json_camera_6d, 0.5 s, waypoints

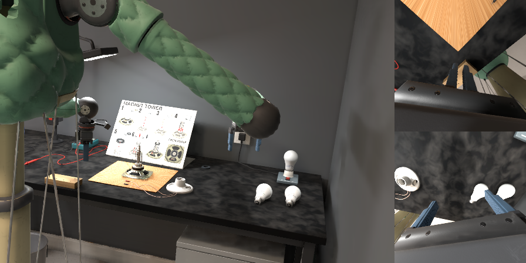R 193 68 1752, -8 97 23, 97 2 26, 110. L -462 107 1752, -9 97 23, 27 25 -93, 13. Base. Camera 659, 8 -97 -23
{"right": {"position": [0.193, 0.068, 1.752], "rotation": [-0.249, -0.248, 0.936, 0.965, 0.019, 0.261], "gripper": 0.110}, "left": {"position": [-0.462, 0.107, 1.752], "rotation": [0.960, 0.020, 0.281, 0.267, 0.248, -0.931], "gripper": 0.013}, "base": [0.000, 0.000, 0.000]}

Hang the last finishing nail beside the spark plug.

{"right": {"position": [0.194, 0.069, 1.752], "rotation": [-0.248, -0.247, 0.937, 0.965, 0.019, 0.261], "gripper": 0.110}, "left": {"position": [-0.603, 0.119, 1.710], "rotation": [0.859, -0.048, 0.509, 0.504, 0.245, -0.828], "gripper": 0.013}, "base": [0.000, 0.000, 0.000]}
